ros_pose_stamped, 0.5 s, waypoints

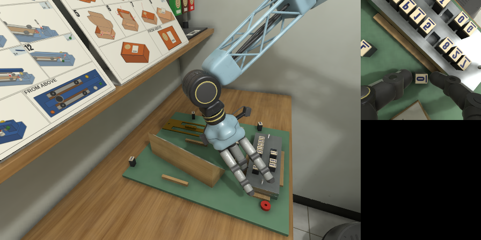R 738 131 48, -37 -13 -92, -62 77 14, 25, tips 0 -25 176, 30 124 157, 0 23 178, -30 125 157. Camera 696 589 511, 37 -74 -56, -91 -40 -8
pose: {position: {x: 0.7384, y: 0.1313, z: 0.0476}, orientation: {x: 0.339, y: -0.919, z: -0.004, w: 0.201}}
gripper: {position: 0.0251}
thumb: {thumb_x: 0.0000, thumb_y: -0.0251, thumb_z: 0.1758}
index: {index_x: 0.0303, index_y: 0.1244, index_z: 0.1570}
middle: {middle_x: 0.0000, middle_y: 0.0233, middle_z: 0.1780}
ring: {ring_x: -0.0303, ring_y: 0.1247, ring_z: 0.1570}

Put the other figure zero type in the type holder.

pose: {position: {x: 0.7385, y: 0.1312, z: 0.0476}, orientation: {x: 0.336, y: -0.920, z: -0.005, w: 0.200}}
gripper: {position: 0.0000}
thumb: {thumb_x: 0.0000, thumb_y: -0.0173, thumb_z: 0.1758}
index: {index_x: 0.0303, index_y: 0.1243, index_z: 0.1574}
middle: {middle_x: 0.0000, middle_y: 0.0153, middle_z: 0.1780}
ring: {ring_x: -0.0303, ring_y: 0.1244, ring_z: 0.1572}
